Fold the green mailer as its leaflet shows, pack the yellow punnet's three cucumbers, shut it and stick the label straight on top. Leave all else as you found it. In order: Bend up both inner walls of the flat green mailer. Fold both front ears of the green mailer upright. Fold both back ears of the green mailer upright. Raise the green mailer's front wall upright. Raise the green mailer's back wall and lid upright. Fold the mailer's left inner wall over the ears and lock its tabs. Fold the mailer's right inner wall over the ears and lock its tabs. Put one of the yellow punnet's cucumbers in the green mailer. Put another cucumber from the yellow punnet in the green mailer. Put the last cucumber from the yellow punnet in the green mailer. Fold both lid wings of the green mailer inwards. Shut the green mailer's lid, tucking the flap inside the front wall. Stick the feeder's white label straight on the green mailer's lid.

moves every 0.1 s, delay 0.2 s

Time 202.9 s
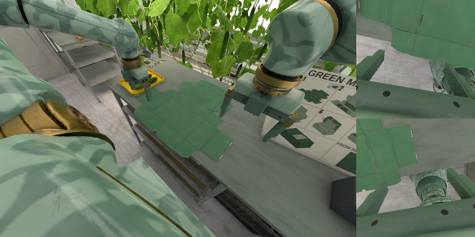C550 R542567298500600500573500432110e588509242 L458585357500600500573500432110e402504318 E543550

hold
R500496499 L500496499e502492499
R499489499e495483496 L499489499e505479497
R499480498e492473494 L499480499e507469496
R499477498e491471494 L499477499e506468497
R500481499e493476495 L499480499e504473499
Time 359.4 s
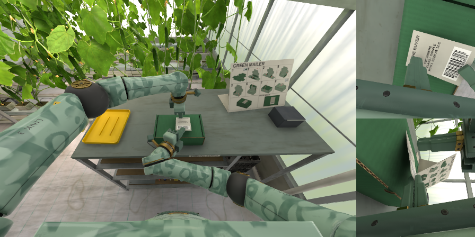C549 R505618336549523584500403526000e547607270 L503619355509599506501506400000e442550308 E500549

hold
R500499499500500500512
hold
hold
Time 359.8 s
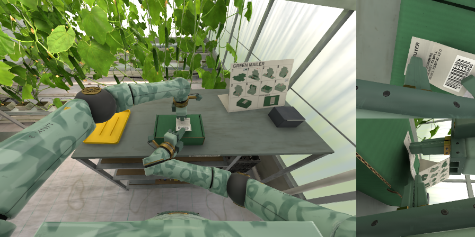C549 R505619336549523584500404526000e548607270 L504625356509599506501506400000e445554307 E500549

hold
R500499494
R500497483
R512494479497500500500 L500501499
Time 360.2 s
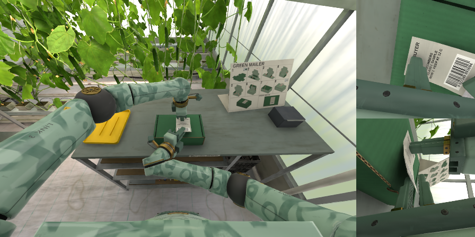C549 R505619335549523584500403526012e548607269 L504625356509599506501506400000e445554307 E500549

R534491483491500500500e531509488 L500495497
R550489491489500500528e543506492 L500492488e488489502
R554487497492500500500e546501495 L500494474
R552487501495501499500e544498497 L499502472
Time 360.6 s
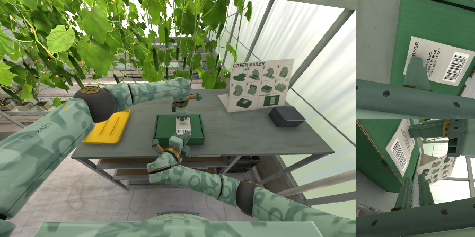C549 R513616328549530582500406534012e554610264 L504624354509599506501506400000e445553307 E500549

R550487504497501499500e544494498 L499510482500500499500
R550488505498501500500e544491498 L500512493
R551488505498501500500e546488497
R540490504 L500502497
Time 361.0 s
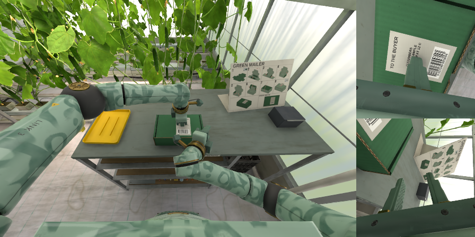C549 R534611329549535580500409541040e573610263 L504625346509599507501507400000e439551308 E500549

R520494502499500499500 L500495495
L500492487
L499493475
L500502472
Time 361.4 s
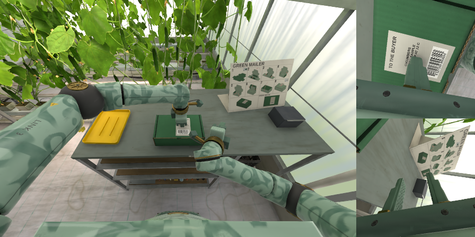C549 R547608330549537579500410543040e587606261 L504624345509599507501507400000e438551307 E500549

L500511483
L501513494
L500508498
L500500498
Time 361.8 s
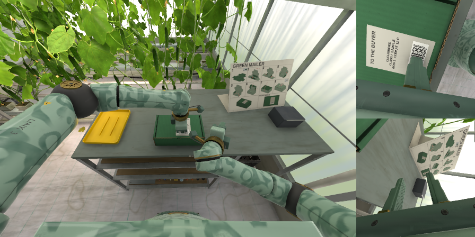C549 R547608330549537579500409543040e587606262 L504625337509599508501508400000e434550308 E500549

L500489499
L491478498499500500540
L473472497
L459474495
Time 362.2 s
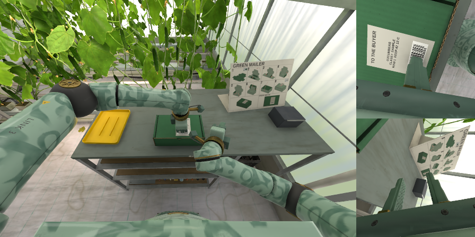C549 R547608330549537579500410543040e586606261 L504622336509599507501507400000e434549308 E500549

R499500500 L455476496
L455476496
L456475495
L466481495
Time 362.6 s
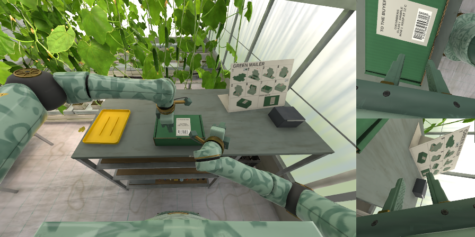C549 R547609330549537579500409543040e587606262 L488612335509599507501507400040e420542306 E500549

L482490498
hold
hold
hold
